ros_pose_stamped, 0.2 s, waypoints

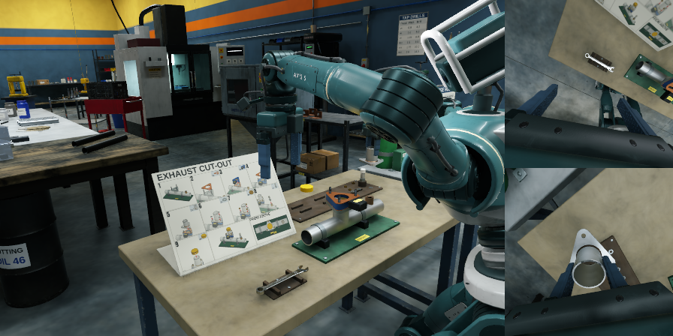R 476 -574 147, 1 0 -100, -81 58 -1, 49. L 352 370 335, 0 0 -100, 0 -100 0, 110. Base. Camera -58 1002 554, 59 -76 -28, -80 -60 -4
right_pose: {position: {x: 0.4761, y: -0.5735, z: 0.1468}, orientation: {x: -0.458, y: 0.889, z: -0.003, w: 0.004}}
right_gripper: {position: 0.0490}
left_pose: {position: {x: 0.3520, y: 0.3701, z: 0.3355}, orientation: {x: -1.000, y: -0.001, z: 0.000, w: 0.000}}
left_gripper: {position: 0.1100}
base: {forward: 0.0000, left: 0.0000, turn_left: 0.000}

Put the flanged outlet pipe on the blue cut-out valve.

right_pose: {position: {x: 0.4676, y: -0.5233, z: 0.1698}, orientation: {x: -0.465, y: 0.885, z: 0.000, w: 0.004}}
right_gripper: {position: 0.0446}
left_pose: {position: {x: 0.3517, y: 0.3709, z: 0.3356}, orientation: {x: -1.000, y: -0.001, z: 0.000, w: 0.000}}
base: {forward: 0.0003, left: 0.0001, turn_left: 0.001}
